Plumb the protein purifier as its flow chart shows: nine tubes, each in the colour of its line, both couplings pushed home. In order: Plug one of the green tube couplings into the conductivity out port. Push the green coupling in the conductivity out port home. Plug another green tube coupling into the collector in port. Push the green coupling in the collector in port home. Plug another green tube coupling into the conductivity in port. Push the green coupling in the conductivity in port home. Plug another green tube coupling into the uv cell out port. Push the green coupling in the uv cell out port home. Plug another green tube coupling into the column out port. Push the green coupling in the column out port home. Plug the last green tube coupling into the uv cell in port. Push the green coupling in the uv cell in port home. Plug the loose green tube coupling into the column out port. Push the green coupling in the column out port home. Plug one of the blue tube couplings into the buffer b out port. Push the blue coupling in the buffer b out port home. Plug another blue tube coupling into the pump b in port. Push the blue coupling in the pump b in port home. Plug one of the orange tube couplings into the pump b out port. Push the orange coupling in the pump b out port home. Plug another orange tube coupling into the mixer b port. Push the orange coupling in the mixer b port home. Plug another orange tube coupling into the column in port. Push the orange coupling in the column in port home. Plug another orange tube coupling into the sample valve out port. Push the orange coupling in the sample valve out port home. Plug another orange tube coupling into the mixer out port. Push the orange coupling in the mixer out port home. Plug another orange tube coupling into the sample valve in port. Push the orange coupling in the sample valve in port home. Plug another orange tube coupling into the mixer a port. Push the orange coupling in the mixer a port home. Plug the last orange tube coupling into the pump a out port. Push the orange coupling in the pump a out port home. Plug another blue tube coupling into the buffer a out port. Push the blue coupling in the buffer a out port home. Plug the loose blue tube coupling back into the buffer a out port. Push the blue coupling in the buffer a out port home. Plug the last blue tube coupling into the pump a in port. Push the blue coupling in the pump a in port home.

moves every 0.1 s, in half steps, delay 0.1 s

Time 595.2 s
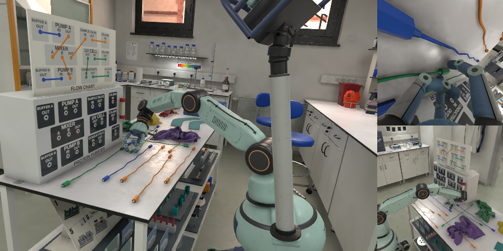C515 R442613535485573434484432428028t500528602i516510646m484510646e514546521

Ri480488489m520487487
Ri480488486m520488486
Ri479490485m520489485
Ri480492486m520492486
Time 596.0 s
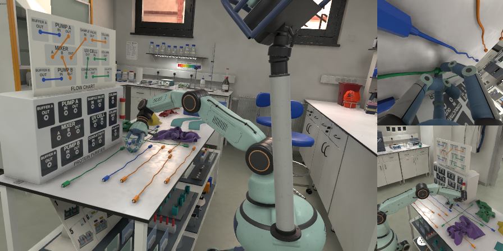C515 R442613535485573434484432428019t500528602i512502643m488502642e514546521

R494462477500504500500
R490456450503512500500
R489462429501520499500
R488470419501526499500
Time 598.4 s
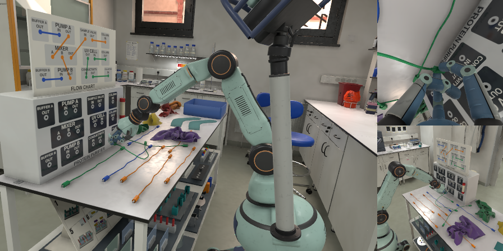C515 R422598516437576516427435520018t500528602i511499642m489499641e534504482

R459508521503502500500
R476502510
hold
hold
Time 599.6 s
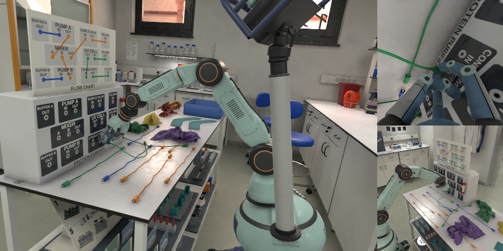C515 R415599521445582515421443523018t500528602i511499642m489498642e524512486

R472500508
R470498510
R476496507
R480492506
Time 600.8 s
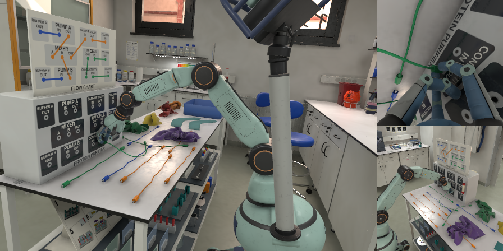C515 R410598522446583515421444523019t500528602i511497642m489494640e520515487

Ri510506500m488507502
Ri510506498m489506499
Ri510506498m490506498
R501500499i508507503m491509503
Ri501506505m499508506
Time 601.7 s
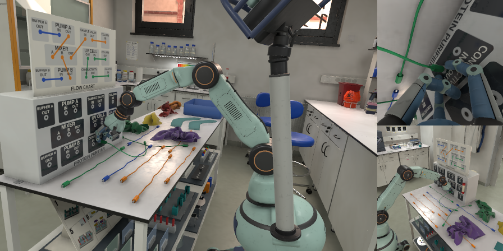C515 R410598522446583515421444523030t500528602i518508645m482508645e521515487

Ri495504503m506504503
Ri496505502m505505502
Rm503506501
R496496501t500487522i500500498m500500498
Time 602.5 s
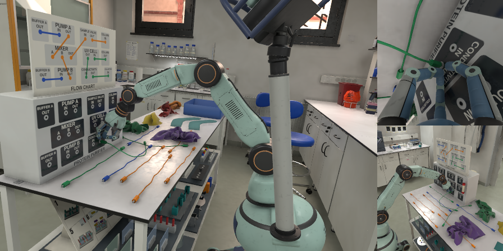C515 R411593522446582515421443523019t500490641i519511646m482511646e523512486

R510482496494520523500t500496501m500500501
R513486496488530534500
R516492496483536540500t500498501
R517502497480536542500
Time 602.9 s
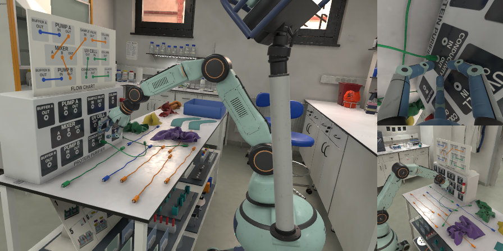C515 R414587521435574520435433537032t500478646i521512647m479512647e530507484

R510512496476532544500
R504518499473530547500
R500520500469526548500
R499522499466524551500
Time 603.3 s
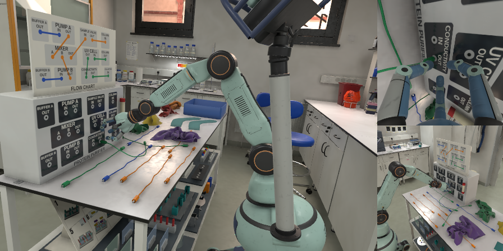C515 R415589521420554526470427561032t500476647i521512647m479512647e533505483

R499522499463520551500
R497524500463516548500
R494530503470510538500
R494536503479506524500
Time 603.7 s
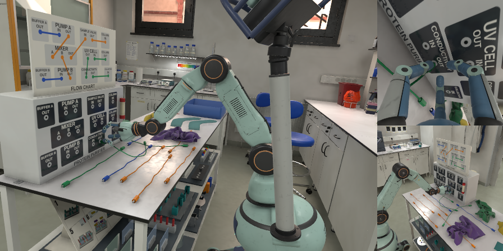C515 R415593521409530528506443582032t500476647i521512647m479512647e527509485

R496534501
R496526501
R499514501499500499500
hold
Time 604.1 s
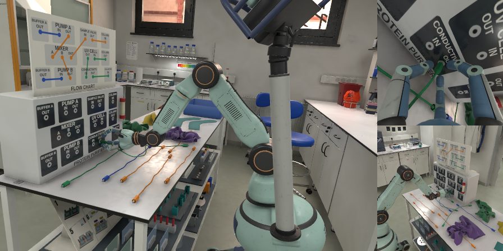C515 R414599521407523527513452587032t500476647i521512647m479512647e520515487

R500500500
hold
Rt500506500i495497500m504497500
R499500501501500501500
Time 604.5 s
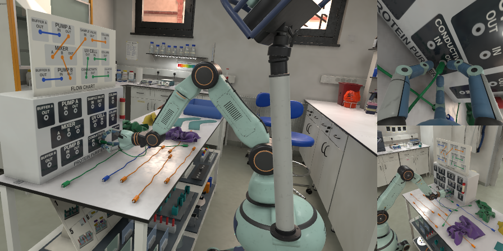C515 R414600521407524527513452587032t500476647i521512647m479512647e520515488

R499500501504500501500t500506500i495497500m505497500
Rt500506500i495497500m505498500
Rt500506500i495497500m505498500
Rt500506500i495497500m505497500
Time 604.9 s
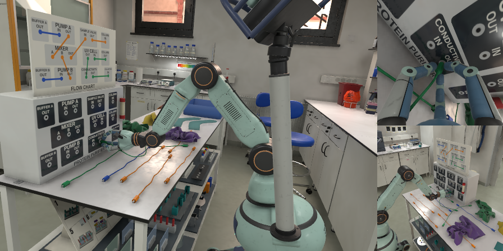C515 R413600521407523528513451586015t500486647i514508647m486509647e520515488

Rt500500499i495497500m505497500
R499500501i499499499m505497499
Rt500510495i490494493m510494494
R497502500t500526486i473485479m526485480
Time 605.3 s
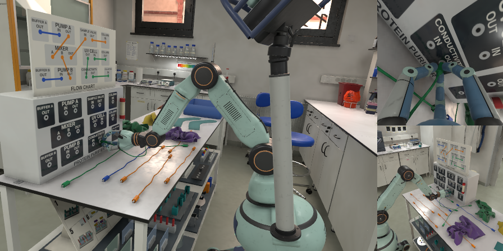C515 R413600522407523528513451586011t500486647i512506647m488506647e520515488

R497502500t500530481i467482472m532482472
Rt500527482
R497500503t500526483
R493502504i469481473
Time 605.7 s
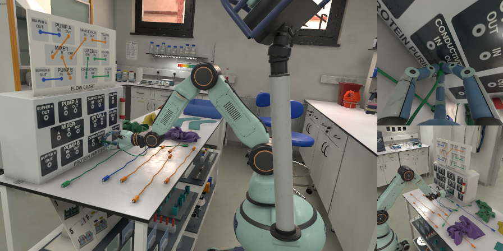C515 R413600522407523528513451586007t500490646i510506646m490507646e520516488

R489502506t500529480i465479468m534479468
R484502507t500532476i463477463m537477462
R480502508t500535473i460476458m539476457
R477502508
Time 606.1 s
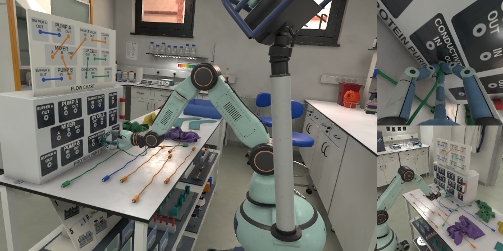C515 R412600522407523527513451586006t500490646i510506645m490506646e519516488

R476504510t500535472
Ri460477458
hold
hold
R491502506
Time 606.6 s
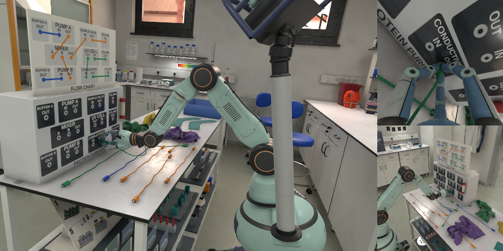C515 R411600522407523527513451586006t500490645i510506645m490506645e518517488

R497502503
R500502503
R503500503
R503500503
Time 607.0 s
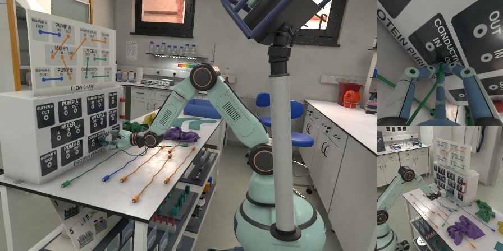C515 R411600522407523527513451586006t500490645i510506645m490506646e519517488

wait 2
Rt500520488i476486482m524486482
Rt500499500i499500500m501500500
Rt500498500i501501500m498501500
Rt500496500i503502500m497502500
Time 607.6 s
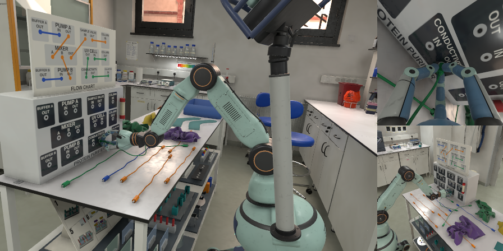C515 R412600522407523527513451586010t500488646i512506646m489507646e519516488

Rt500490500i508505500m491505500
Rt500489500i510506500
Rt500492500i507504500
Rt500497500i503502500m497501500
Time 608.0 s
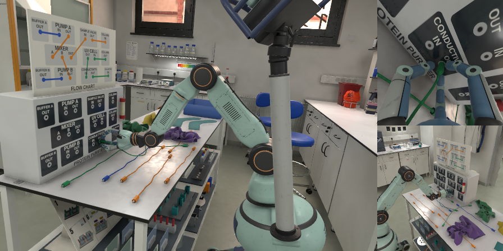C515 R412600522407523528513451586031t500476646i521512646m481512646e519516488

R509488497i500500501
R524464493500500503500
R552452485499498496500
R585458475494494480500
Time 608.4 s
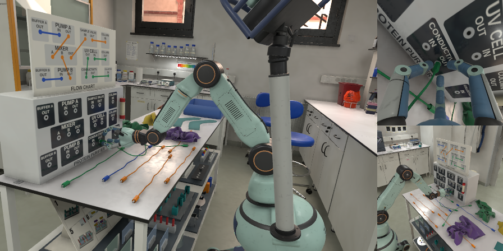C515 R416595521407523527513451586032t500476646i521512647m480512646e522513487

R608470475492492463500
R619482484492494452500
R612492513497502446500
R590500549505510445500
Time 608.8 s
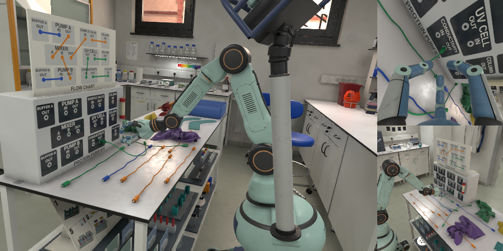C515 R442590518418552523495453588032t500476646i521512647m480512646e549496479

R567502577512518443500
R546502595519524448500
R529504601524526451500
R519510610529530452500
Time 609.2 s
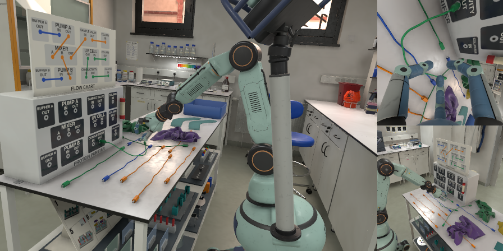C515 R453592534443573538490448585032t500476646i521512647m480512646e552495478

R506522609531532455500
R495540600530530459500
R485552576526524466500
R481552547517514477500
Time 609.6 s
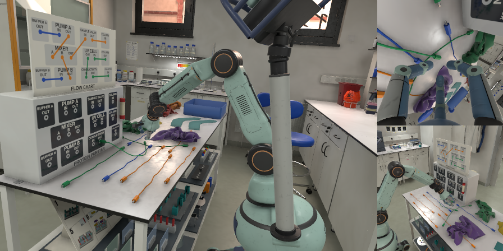C515 R454600558480575563488434574032t500476646i521512647m480512646e533506487

R483542523511508486500
R491522508
hold
hold
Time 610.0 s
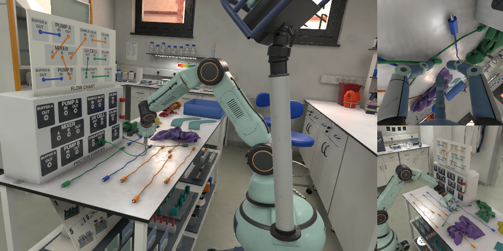C515 R452605561487573567486432572032t500476646i521512647m480512646e526511490

hold
Rt500516500i502501500m497501500
Rt500527491
Rt500533479i502501500
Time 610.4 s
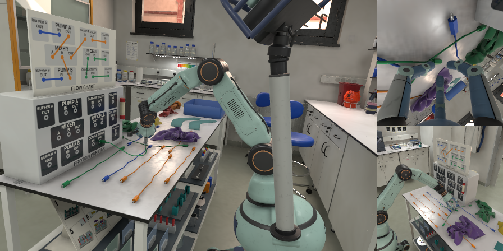C515 R452605561487573567486431571027t500484647i521512647m478512646e526511489

Rt500533469
Rt500526471
Rt500516480
Rt500506486
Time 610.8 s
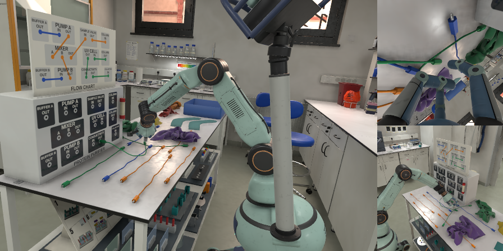C515 R452605561487573567486431571036t500525613i523513647m477513646e526511489

hold
hold
R500510503497500500500t500500498
R499520504496498499500
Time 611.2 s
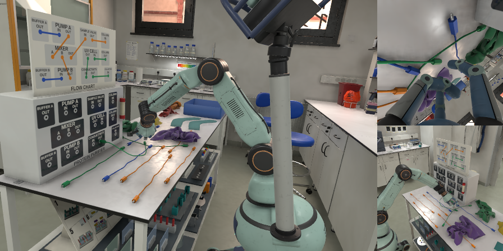C515 R452606561487573567486432572038t500528602i523513647m477513646e526511490

R497528503
R500532500497500500500
R500526500t500500501
R501518501
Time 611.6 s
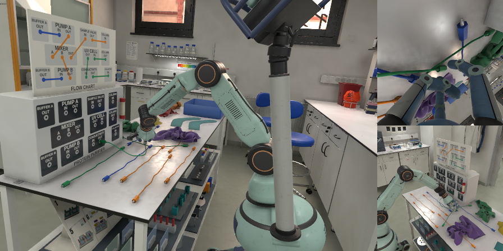C515 R452611562487575565485433573038t500528602i523513647m477513646e524513491

R500510500
R500504500
hold
hold
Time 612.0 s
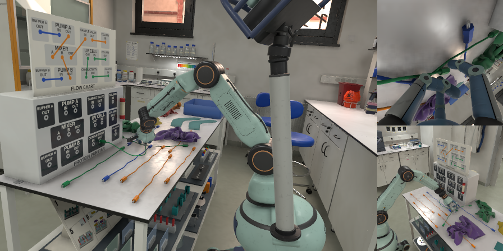C515 R452613562487575565485433573038t500528602i523513647m477513646e523514492

hold
hold
hold
Ri488493500m512494501
Ri481489493m518490494
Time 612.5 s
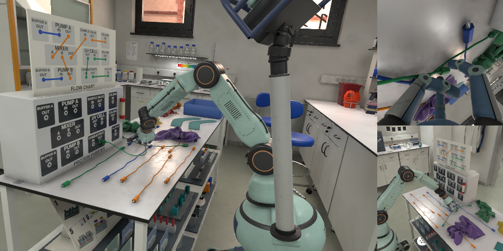C515 R452613562487575565485433573038t500528603i523513647m477513646e523514492

Ri480489491m519489492
Ri479488487m520488488
Ri480489486m521490486
Ri479491485m521492486
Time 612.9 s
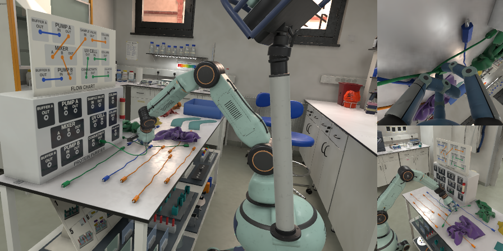C515 R452613562487574565486433573020t500528603i512504644m488504644e523514492

Ri479493486
Rm520496488
Rt500500499i479495487
hold
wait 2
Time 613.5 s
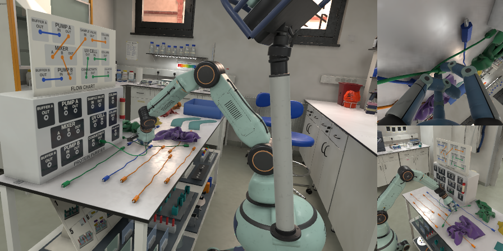C515 R452612562487574565486433573019t500528602i512502643m488502643e523514491

R500480500499496499500
R499454499499490499500
R499438496497474503500
R496438493496458504500
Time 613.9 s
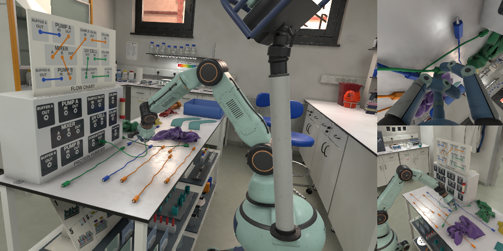C515 R452606562483575564481434573018t500528602i512501643m488500642e525512491

R490450487496452504500
R483464483496452504500
R482478482496458504500
R483488483497464503500
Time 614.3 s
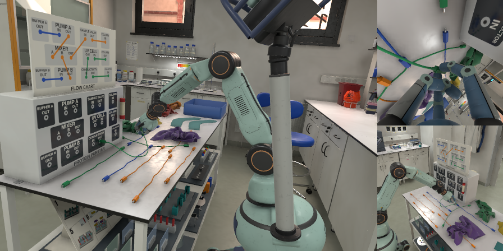C515 R449597558461576552459435564018t500528602i511501643m489500642e536504488

R485492484499470501500
R486496489497476500500
R487498490497480500500
R487498490499480501500
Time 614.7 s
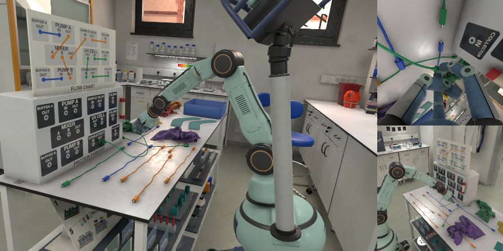C515 R445595555450576542447436555018t500528602i511501643m489500642e538503488

R487500490499480501500
R487500490497480500500
R484502490497480500500
R482504490496476501500
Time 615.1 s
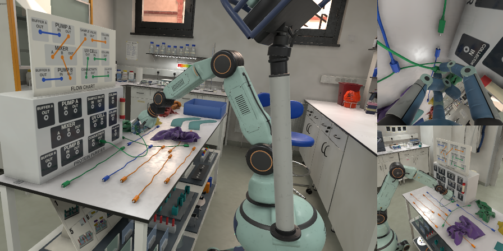C515 R442595553445576533440436548018t500528602i511501643m489500642e538503489

R475506491496470501500
R463508494496466501500
R449514500497466500500
R439516507497470500500
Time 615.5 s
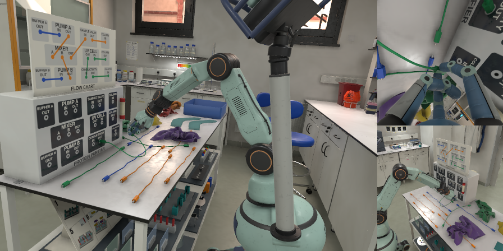C515 R436597551439577518431437536018t500528602i511501643m489500642e535506493

R442512512497482500500
R458506511499494501500
R476500504
hold
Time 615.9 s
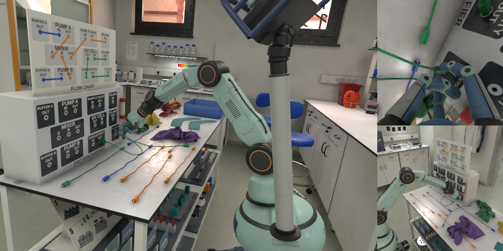C515 R425599552437577510427437528018t500528602i511501643m489500642e528513499

R499498501
hold
hold
R499500499497498494500
R499500499496498487500
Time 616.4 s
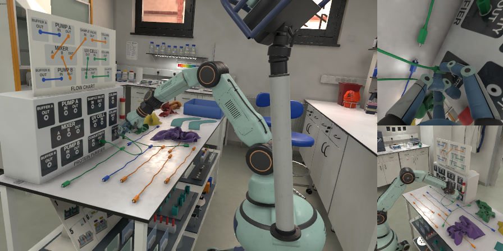C515 R424599553437577510428437528018t500528602i511501643m489500642e527514500

R499500501496498484500
R499500501496498482500
R500500500494498483500
R500500500496498484500
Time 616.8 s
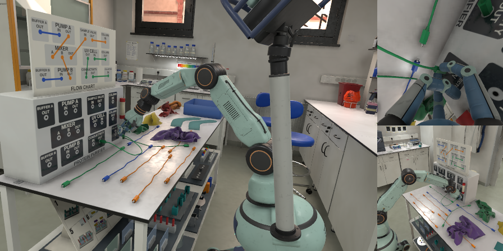C515 R424599552446584507421446529018t500528602i511501643m489500642e524517501

hold
R496500501499500496500
R484500504
R472500508
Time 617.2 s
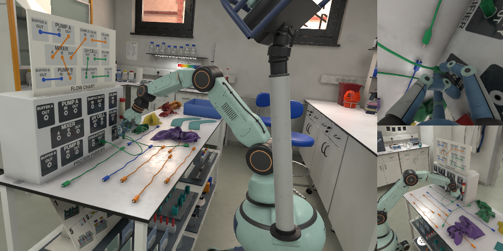C515 R424599553452588504417453529018t500528602i511501643m489500642e522519502

R469498508
R476494507
R482492504
R483494506t500500501
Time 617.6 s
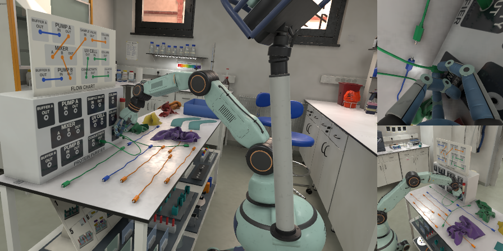C515 R420599554453588504416454530019t500528602i511496641m489496641e519524504

hold
R489496503
R496496501t500499500
R504496499t500498496
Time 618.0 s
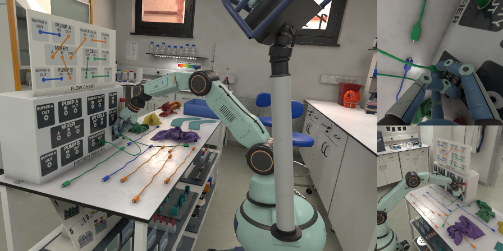C515 R419598554451587505418452531020t500528602i511494640m489494640e519524504

R504496499t500499495
hold
R500496500501498499500
hold
